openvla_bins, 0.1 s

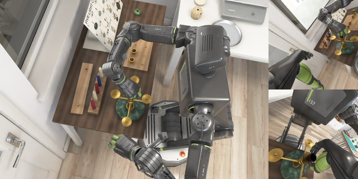R -14 17 1326, -5 40 91, 91 40 -13, 32, tips 15 24 124, 24 70 126, 6 70 125, -10 40 66, -21 39 59. L -28 236 1043, -5 40 91, 76 61 -23, 96, tips 15 12 123, 21 -106 124, 4 -106 125, -13 -107 122, -28 -104 102. Base. Camera 1448, 5 -41 -91

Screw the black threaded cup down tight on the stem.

128 128 128 125 140 159 26 128 125 127 127 133 127 128 133 127 128 128 128 128 128 128 128 128 128 128 128 128 255 128 128 128 128 128 128 128 128 128 128 128 128 128 128 128 128 128 128
